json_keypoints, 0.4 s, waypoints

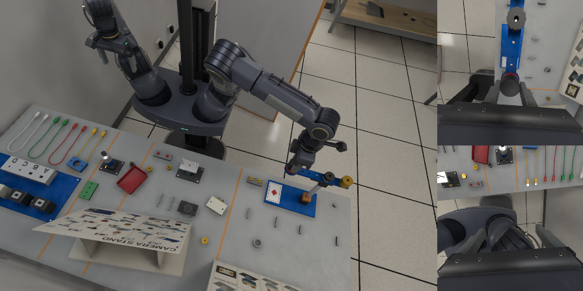R 156 -200 353, 0 0 -100, 0 -100 0, 110. L 313 529 286, 0 0 -100, 100 1 0, 40. Base. Camera 776 345 1002, -52 -10 -85, -30 95 7
{"right": {"points": [155.4, -200.7, 473.4, 155.7, -135.4, 353.6, 155.7, -265.4, 353.3]}, "left": {"points": [313.1, 528.6, 406.4, 343.5, 529.4, 286.5, 283.3, 528.7, 286.3]}, "base": [0.0, 0.0, 0.000]}

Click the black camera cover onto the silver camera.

{"right": {"points": [155.3, -201.0, 473.4, 155.6, -135.8, 353.5, 155.7, -265.8, 353.3]}, "left": {"points": [312.7, 521.2, 395.6, 340.5, 526.0, 275.6, 284.6, 525.8, 275.7]}, "base": [-0.1, 0.1, 0.000]}
